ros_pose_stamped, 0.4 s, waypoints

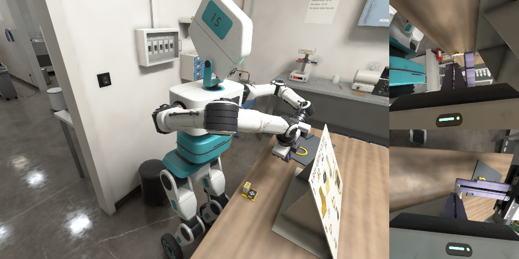R 401 160 105, 0 55 -84, 0 84 55, 4. L 355 151 133, 0 -84 -54, 100 0 0, 4. Base. Camera 612 -618 640, -63 60 -50, 68 74 3
right_pose: {position: {x: 0.4014, y: 0.1596, z: 0.1049}, orientation: {x: -0.002, y: 0.959, z: 0.284, w: 0.001}}
right_gripper: {position: 0.0038}
left_pose: {position: {x: 0.3547, y: 0.1507, z: 0.1331}, orientation: {x: 0.621, y: 0.622, z: -0.338, w: 0.336}}
left_gripper: {position: 0.0038}
base: {forward: 0.0000, left: 0.0000, turn_left: 0.000}

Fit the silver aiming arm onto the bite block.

right_pose: {position: {x: 0.4016, y: 0.1595, z: 0.1052}, orientation: {x: -0.002, y: 0.959, z: 0.284, w: 0.001}}
right_gripper: {position: 0.0000}
left_pose: {position: {x: 0.3546, y: 0.1541, z: 0.1355}, orientation: {x: 0.621, y: 0.622, z: -0.338, w: 0.337}}
left_gripper: {position: 0.0178}
